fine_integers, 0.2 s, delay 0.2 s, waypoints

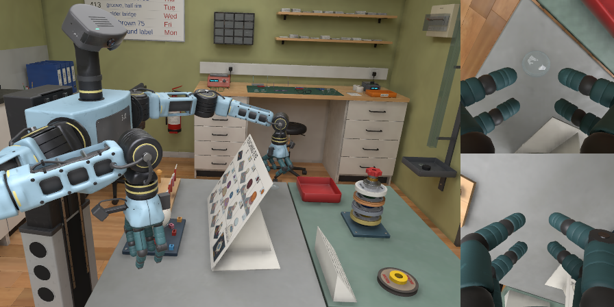R 340 -337 200, 0 0 -100, -64 77 0, 24, tips 19 -20 132, 19 20 131, -19 20 131, -19 -20 131. L 570 454 64, 0 -1 -100, 73 -68 0, 36, tips 19 26 111, 19 -26 111, -19 -26 111, -19 26 111. Base. Camera 596 -903 638, -15 93 -34, 98 17 3
33970,-33694,19955,-10718,29528,35,2366,1853,-1989,13155,1857,1997,13125,-1857,1970,13107,-1857,-1981,13100,56981,45377,6406,28760,12544,-91,3603,1861,2621,11088,1857,-2601,11098,-1857,-2591,11107,-1857,2625,11083,0,0,0

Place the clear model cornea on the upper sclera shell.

33955,-33726,19949,-10708,29543,-36,2360,1854,-1983,13158,1857,2006,13152,-1857,1959,13127,-1857,-2052,13125,57020,45402,4958,28759,12539,19,3639,1861,2636,11093,1857,-2671,11126,-1857,-2689,11138,-1857,2651,11093,10,-3,-3
